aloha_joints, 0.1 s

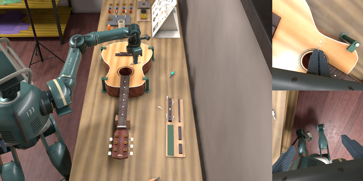R joints 155 34 -111 98 -36 102 -120, 323 -139 1132, 0 0 -100, 0 -100 0, 110. L joints 69 147 -74 76 -75 97 14, -84 699 950, -1 1 -100, 99 -16 -1, 1. Torso joints 245. Base. Camera 1218 14 2132, -64 34 -69, 48 88 -2
[1.205, 2.557, -1.299, 1.328, -1.305, 1.696, 0.237, 0.01, 2.709, 0.588, -1.936, 1.711, -0.624, 1.782, -2.092, 1.00, 0.245, 0.000, 0.000, 0.000]

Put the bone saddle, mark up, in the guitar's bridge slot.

[1.390, 2.557, -1.208, 1.229, -1.535, 1.861, -0.005, 0.00, 2.709, 0.589, -1.936, 1.714, -0.624, 1.780, -2.091, 1.00, 0.246, 0.000, 0.000, 0.000]
